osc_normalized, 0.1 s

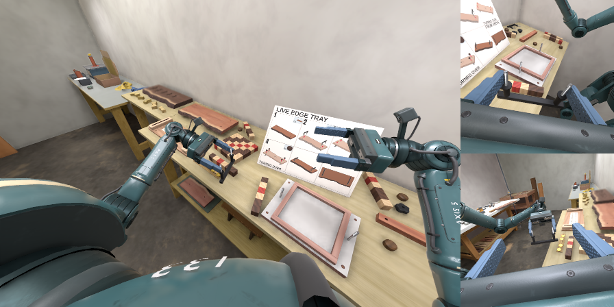R 482 -65 338, -4 100 -7, 100 4 1, 110. L 470 201 200, -1 -96 -29, -100 0 3, 101. Base. Camera 107 32 575, 70 28 -66, 38 -93 0

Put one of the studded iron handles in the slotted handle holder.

[0.000, 0.000, 0.000, 0.000, 0.000, 0.000, -1.00, 0.000, 0.000, 0.000, 0.000, 0.000, 0.000, -0.67, 0.042, -0.022, 0.084]
